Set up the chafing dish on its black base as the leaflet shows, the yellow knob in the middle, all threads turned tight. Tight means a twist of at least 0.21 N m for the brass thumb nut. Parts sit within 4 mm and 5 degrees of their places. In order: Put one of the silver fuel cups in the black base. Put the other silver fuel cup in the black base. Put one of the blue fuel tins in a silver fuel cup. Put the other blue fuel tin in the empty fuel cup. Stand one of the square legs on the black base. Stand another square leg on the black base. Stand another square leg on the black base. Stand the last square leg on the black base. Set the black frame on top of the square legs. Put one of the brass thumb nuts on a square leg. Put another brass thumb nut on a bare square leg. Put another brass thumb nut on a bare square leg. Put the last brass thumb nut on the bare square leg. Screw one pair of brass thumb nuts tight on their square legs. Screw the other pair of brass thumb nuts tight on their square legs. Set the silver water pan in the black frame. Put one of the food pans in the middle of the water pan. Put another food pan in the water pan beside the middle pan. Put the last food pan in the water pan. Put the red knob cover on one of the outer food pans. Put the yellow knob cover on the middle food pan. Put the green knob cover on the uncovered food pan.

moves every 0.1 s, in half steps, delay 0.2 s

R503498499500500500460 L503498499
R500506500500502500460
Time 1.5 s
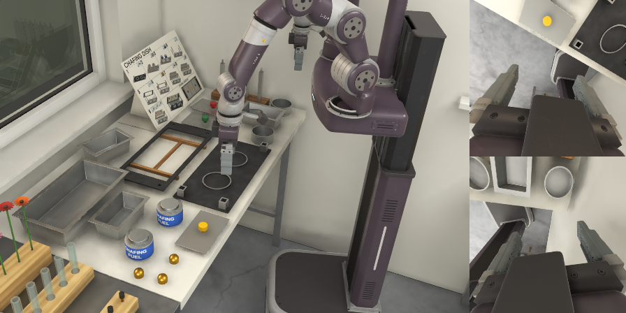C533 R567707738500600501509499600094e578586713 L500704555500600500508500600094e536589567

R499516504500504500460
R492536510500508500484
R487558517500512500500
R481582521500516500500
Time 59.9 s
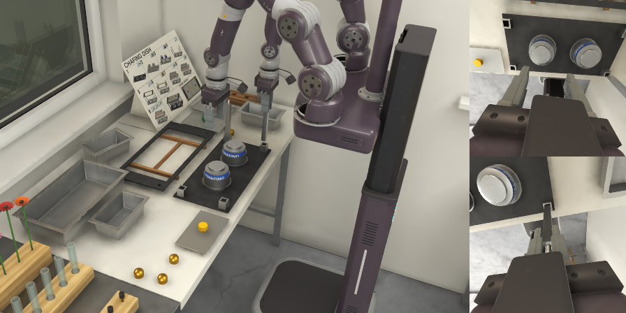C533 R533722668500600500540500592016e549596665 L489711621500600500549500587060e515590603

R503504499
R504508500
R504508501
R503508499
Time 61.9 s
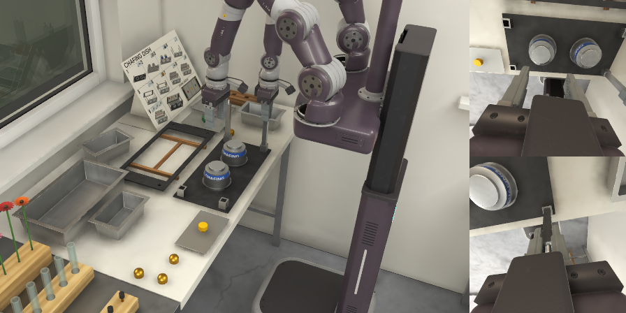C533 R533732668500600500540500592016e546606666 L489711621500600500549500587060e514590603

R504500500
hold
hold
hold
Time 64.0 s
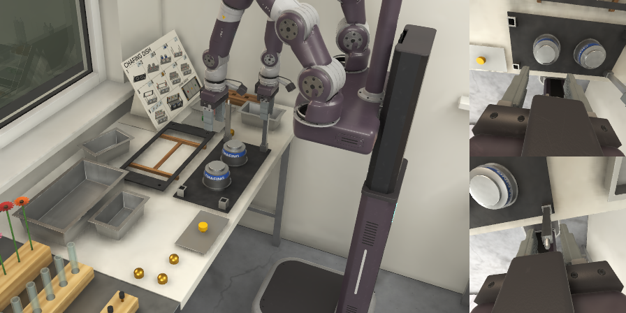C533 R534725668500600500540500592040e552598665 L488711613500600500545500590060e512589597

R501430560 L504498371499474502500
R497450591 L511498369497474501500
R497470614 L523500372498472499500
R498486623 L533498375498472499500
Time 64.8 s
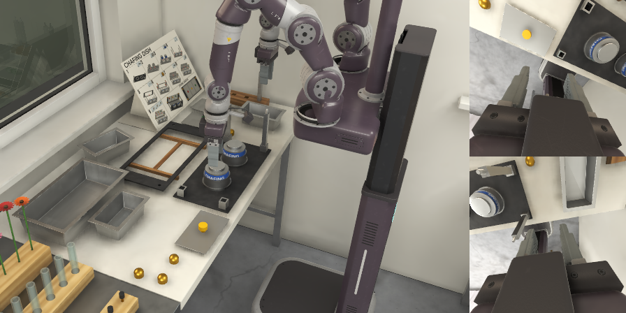C533 R533707702500600499540501592040e563591684 L493711563500600501509499600060e512585562

R498522628 L584500397496472499500
R498526628 L590500404498472499500
R498528628504500501500 L599498409500474500500
R500528624 L600496416500476500500
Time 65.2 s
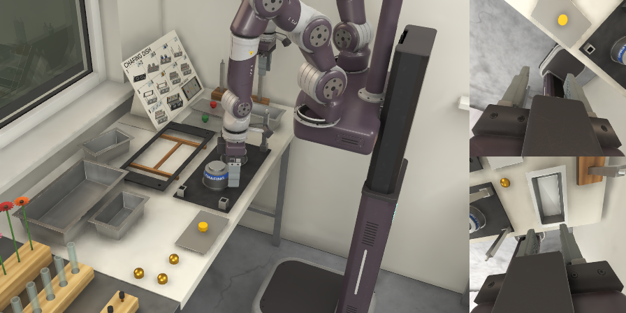C533 R533711728500600498540501591040e561600699 L508711541500600500490500599060e520584544

R501528610 L595496429500478500500
R501524592 L583494444500480500500
R500518566 L559492458500486500500
R499512542 L536492473500492500500
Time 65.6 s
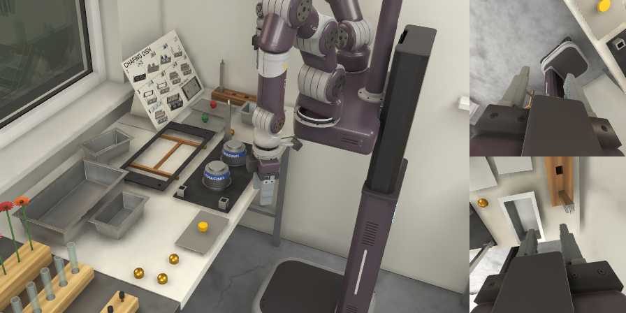C533 R533716751500600499540501591040e561612712 L527711525500600500473500596060e533585530

R500506522 L515492482
Le520500527
L500496494
Le513504527
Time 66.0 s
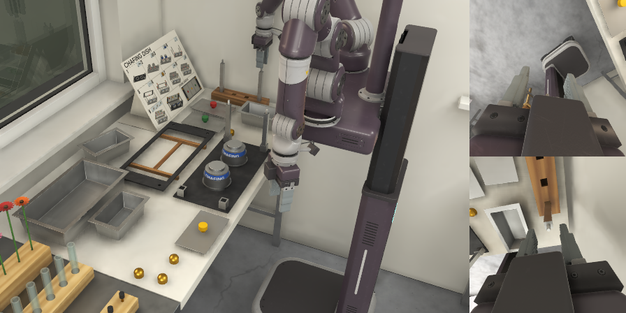C533 R533719759500600500540500591040e561616715 L534711521500600500468500595060e538584527

Le513504527
hold
hold
R500506500500502500500
R501516498
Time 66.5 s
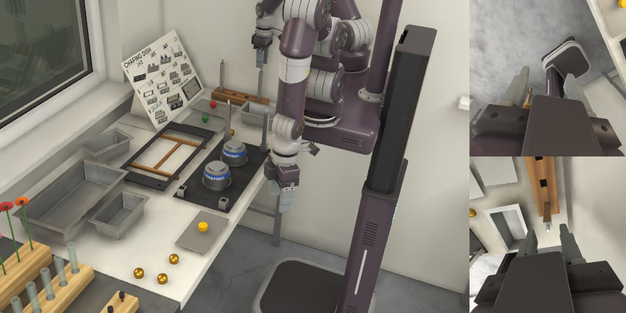C533 R533719759500600500540500591040e561615715 L534711520500600500468500595060e538584528

R501532498
R503544499
R503550499
R503548499
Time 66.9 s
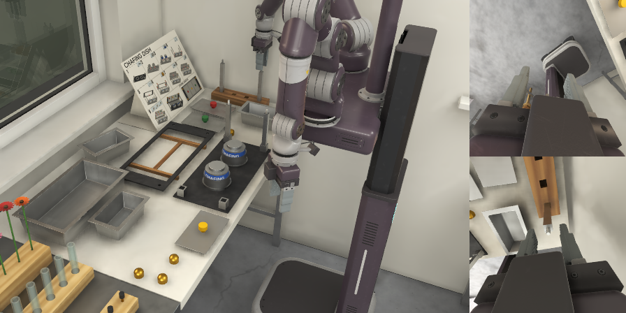C533 R533723759500600500541500591040e560620717 L534711520500600500468500595060e538584527

R500536500
R501522498
R502510501
hold
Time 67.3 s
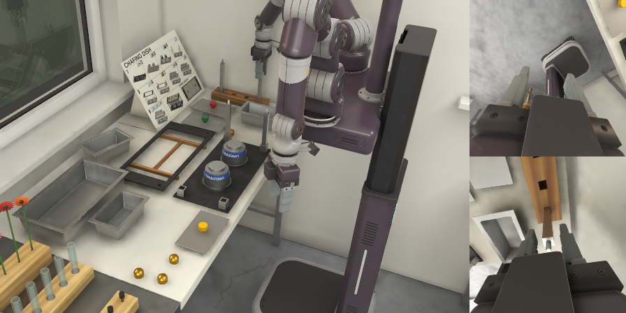C533 R533732759500600500541500591040e559626718 L534711521500600500468500595060e538584527

hold
R501498498
R501498498500500500470
hold
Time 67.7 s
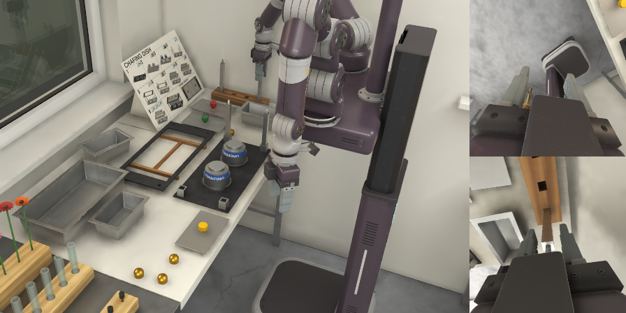C533 R533733759500600500541500591040e559626718 L534711520500600500468500595060e538584527

hold
hold
R503496499
R503486499
R502474501
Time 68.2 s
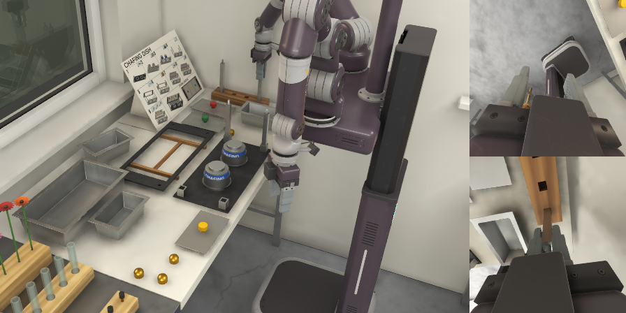C533 R533733759500600500541500591017e559626718 L534711520500600500468500595060e538584527

R500458500
R501444498
R500434489
R498432478
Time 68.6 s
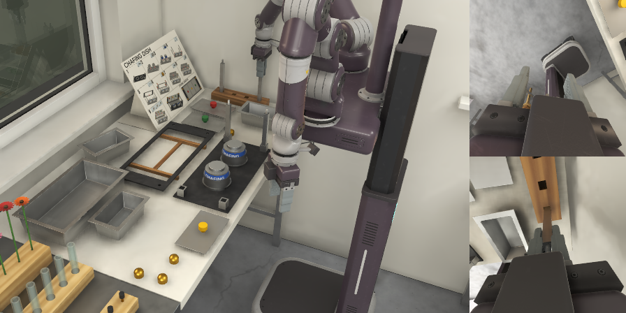C533 R533727759500600500541500591016e560620717 L534711521500600500468500595060e538584527

R490434447
R485438415
R479446392
R480458379
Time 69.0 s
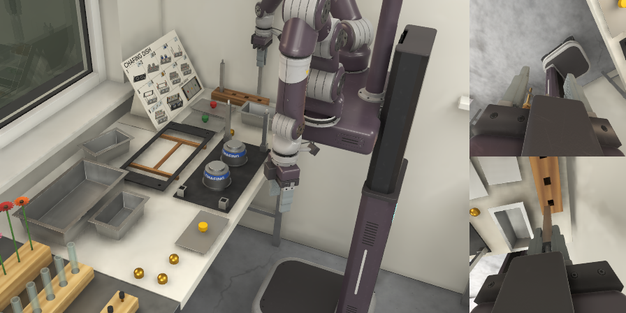C533 R531714752500600501541499591016e560607708 L534711521500600500468500595060e538584527

R478468372
R478474372
R478478374
R476482371
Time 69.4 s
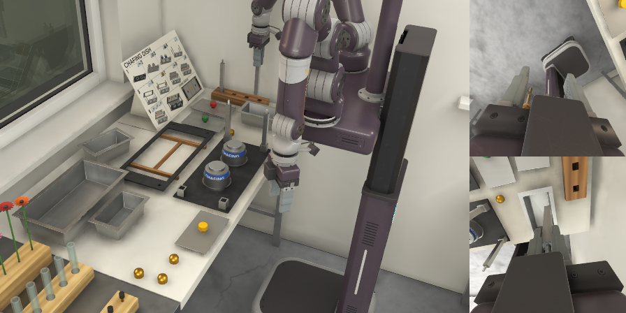C533 R526706727500600501541499591016e559596693 L534711520500600500468500595060e538584527

R477486369
R477488369
R476490371
R476494371
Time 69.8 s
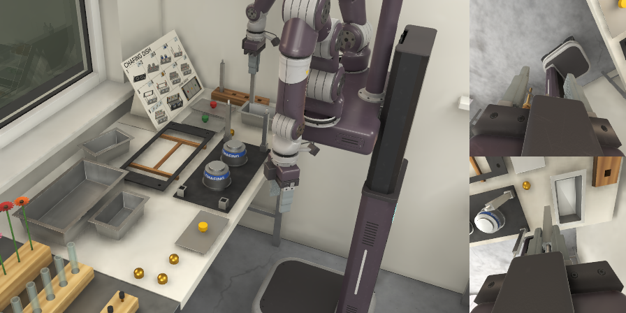C533 R520703701500600501541499591016e557590678 L534711520500600500468500595060e538584527

R476496371
R476498371
R476500371
R476502371498498499500
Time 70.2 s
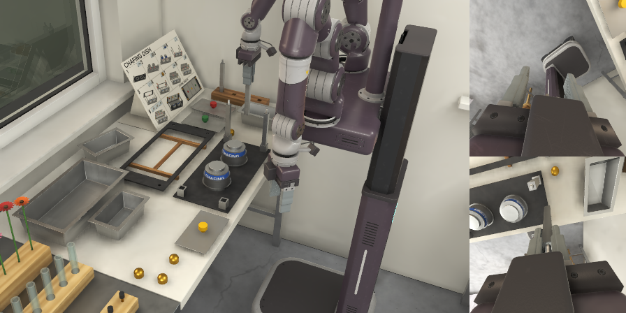C533 R515702677500600501541499591016e556588667 L534711520500600500468500595060e538584527

R476504371
R476506371
R476508371
R476510371
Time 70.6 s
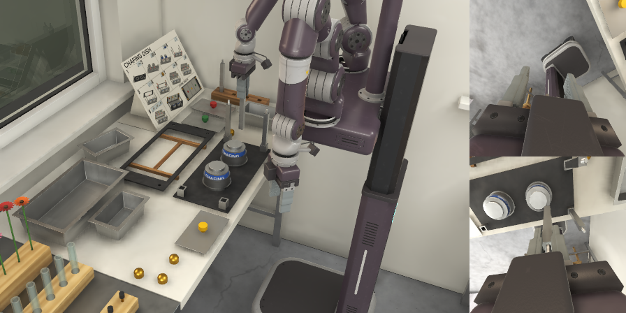C533 R509702647501600501541499591016e551591650 L534711520500600500468500595060e538584527

R474514370
R474518370
R476522373
R478528374
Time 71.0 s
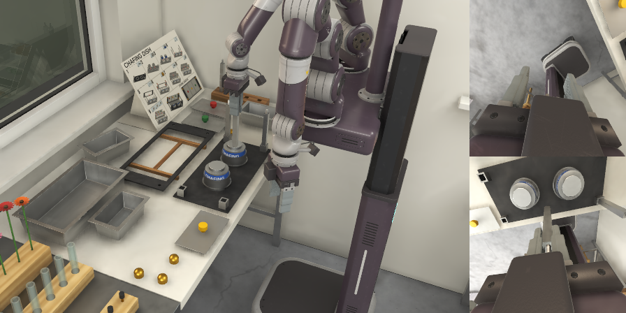C533 R503705621501600501541499591016e546598636 L534711520500600500468500595060e538584527

R476536377499500504500
R478542384
R482548406
R488552431497498501500
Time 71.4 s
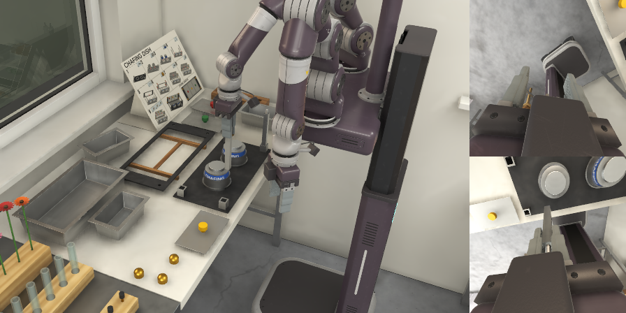C533 R499710598501600501541499591016e543607624 L534711520500600500468500595060e538584527

R493544461
R498532482
R501516496
hold
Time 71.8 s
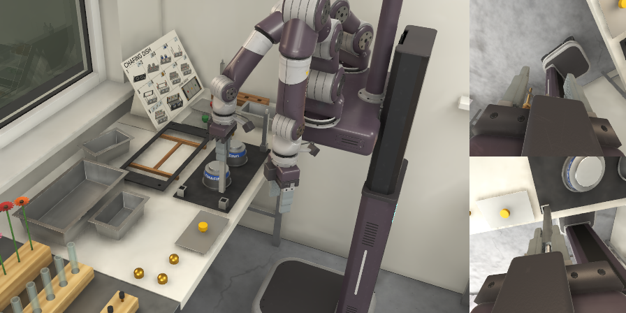C533 R495721583500600500540500592016e540621615 L534711520500600500468500595060e538584528

hold
hold
hold
hold
R501498503
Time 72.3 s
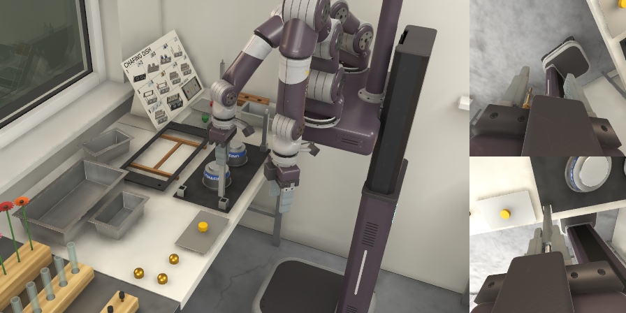C533 R495722582500600500540500592016e540622615 L534711520500600500468500595060e538584527

hold
hold
R501498503
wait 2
R504500501
R507502498499500497500
R510504497498500495500
R510504497496500494500
R509506499496500494500
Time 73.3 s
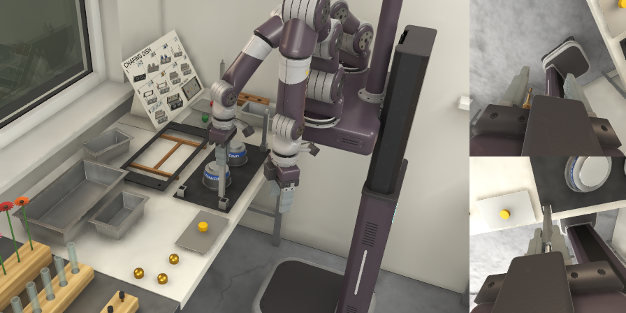C533 R496723582501600500540500592016e539623615 L534711520500600500468500595060e538584527

R509506499
R506508500499500497500
R504508500
R502510501
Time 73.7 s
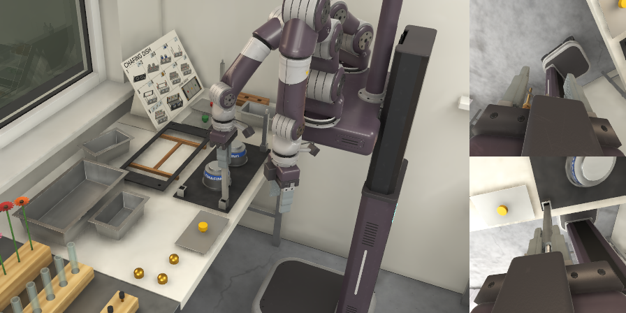C533 R497724581504600498540501592016e539624615 L534711520500600500468500595060e538584527

R501510503
R501512503
R502498501
hold
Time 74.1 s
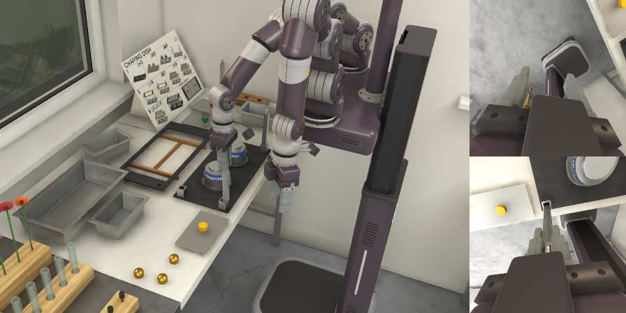C533 R497726581505600497540500592016e538625615 L534711520500600500468500595060e538584527

hold
R501498503
hold
hold
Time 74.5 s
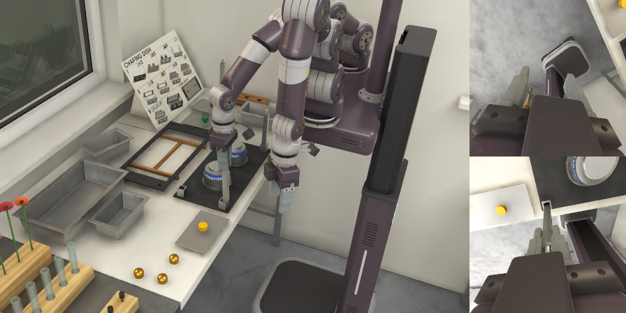C533 R497726581505600498540500592016e538625614 L534711520500600500468500595060e538584527

hold
R502500501
R502504501
R501506503
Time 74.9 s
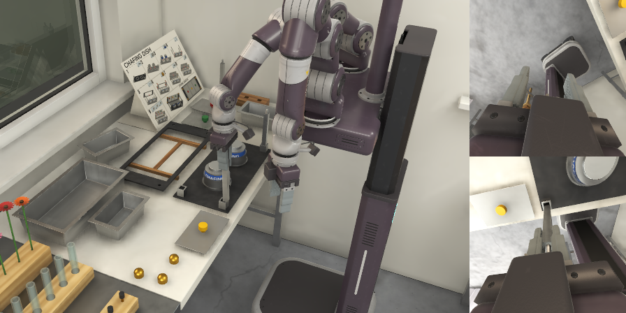C533 R497726581505600497540500592016e538625615 L534711520500600500468500595060e538584527

hold
hold
R502504501
hold
R503504503
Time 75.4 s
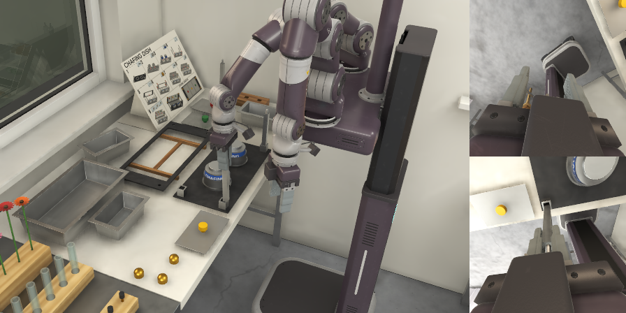C533 R497726581505600497540500592016e538625614 L534711520500600500468500595060e538584527

R504504501
R503504499
R500504500
hold
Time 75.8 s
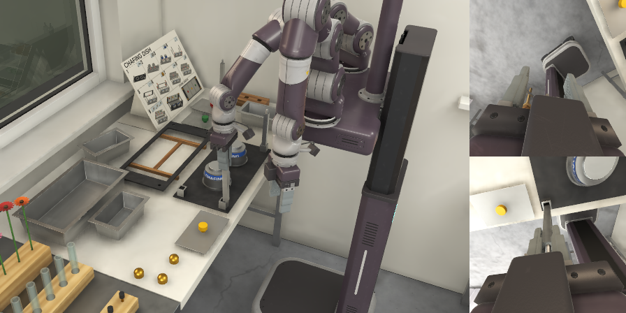C533 R497726581505600498540500592016e538625614 L534711520500600500468500595060e538584527

R499504504
hold
R500506504
R502504505
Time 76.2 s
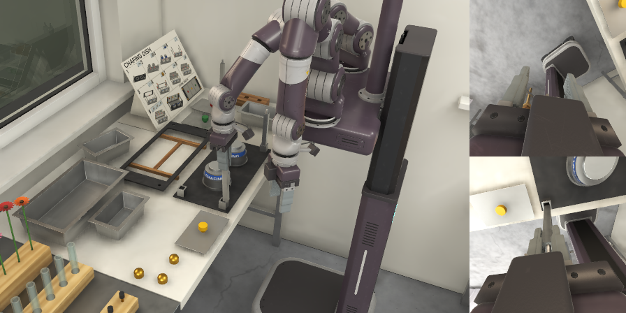C533 R497726581506600498540500592016e538625614 L534711520500600500468500595060e538584527

R505504504
hold
hold
R505506504
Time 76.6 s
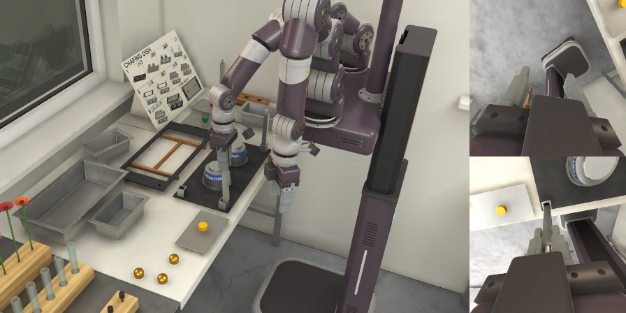C533 R497726581505600497540501592016e538625615 L534711520500600500468500595060e538584527

R506506502
R506504500
R505504498
hold
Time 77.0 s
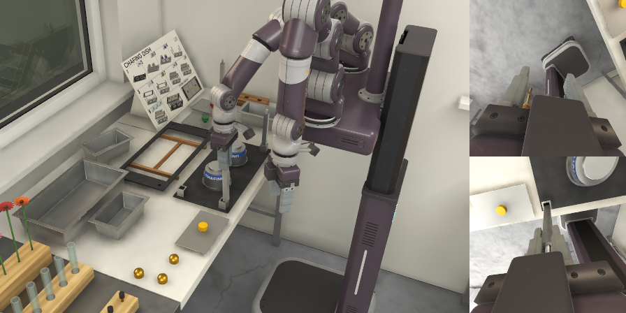C533 R498726581504600497540501592016e539624614 L534711520500600500468500595060e538584527

R503506499
R501506498
R500506500
R498506499
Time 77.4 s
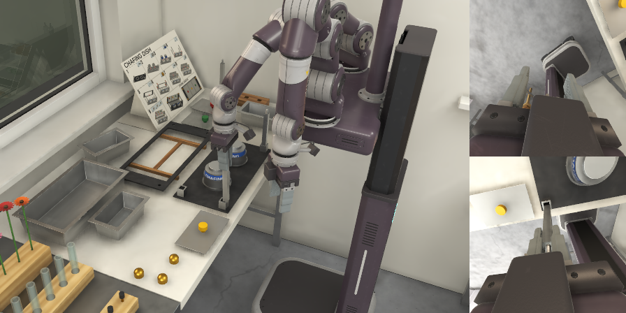C533 R498726581505600498540500592016e539625614 L534711520500600500468500595060e538584527

R497504501
R497504501
R497504503
R499506504
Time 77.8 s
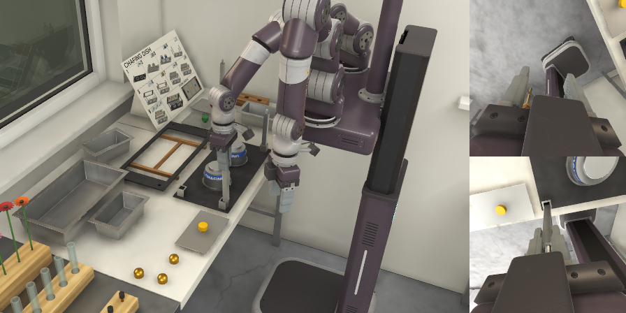C533 R497726581506600498540500592016e538626614 L534711520500600500468500595060e538584527

R498506506
R500504506
R502504507
R502506507
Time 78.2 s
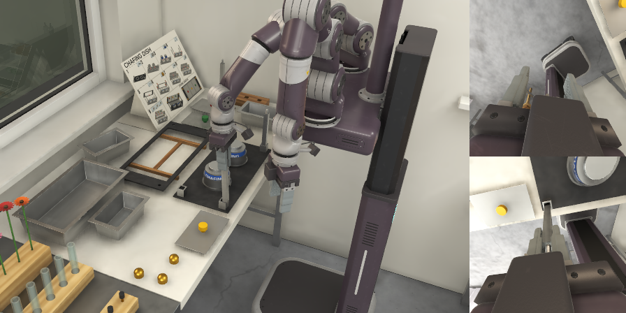C533 R497726581506600497540500592016e538626614 L534711520500600500468500595060e538584527

R502506507
R503506508
R505504508
R508504507
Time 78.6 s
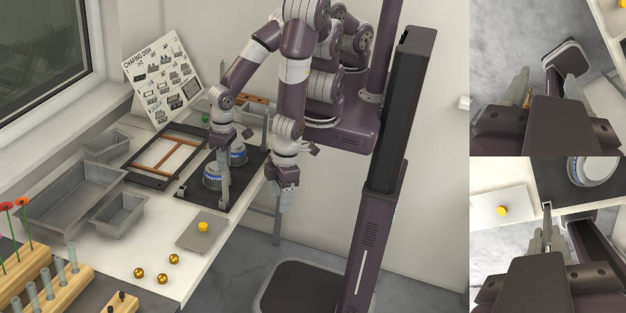C533 R497726581505600497540501592016e538625615 L534711520500600500468500595060e538584527

R508506507
R509506505
R509506505
R511506504
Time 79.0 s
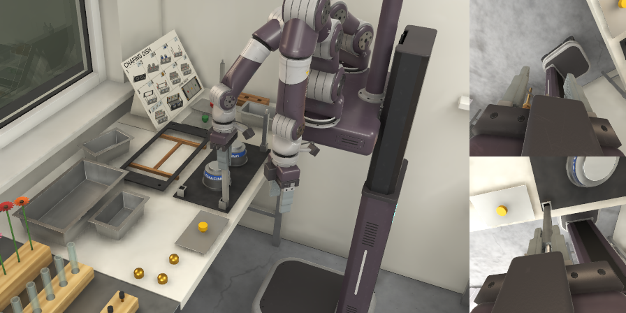C533 R497726582504600496540502592016e539624615 L534711520500600500468500595060e538584527

R512506502
hold
R508506501
hold
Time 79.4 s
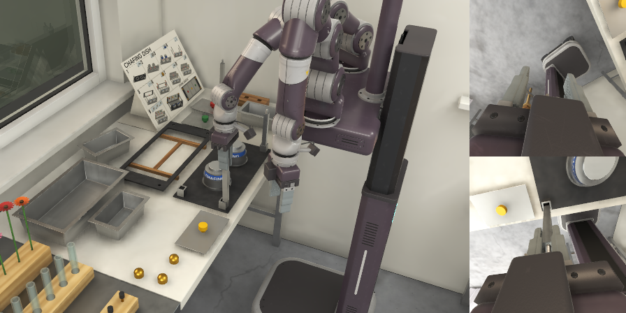C533 R498726581504600497540502592016e539624615 L534711520500600500468500595060e538584527

R504504501
R504504501
R504506500
R503506499
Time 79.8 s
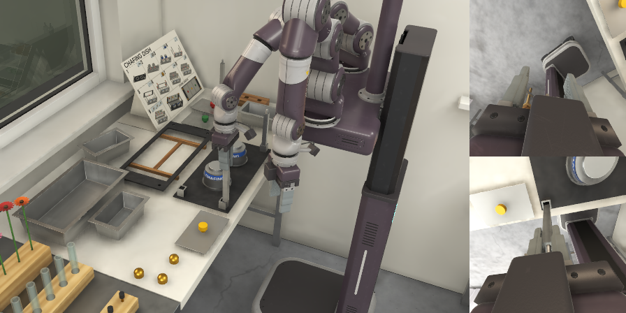C533 R498726581504600497540501592016e539624614 L534711520500600500468500595060e538584527

R501506498
hold
R501504498
R498504499
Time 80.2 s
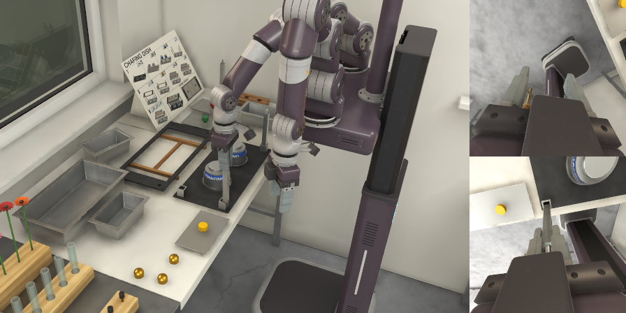C533 R498726581505600498540500592016e539625614 L534711520500600500468500595060e538584527

R496504499
hold
R497506501
R495506502
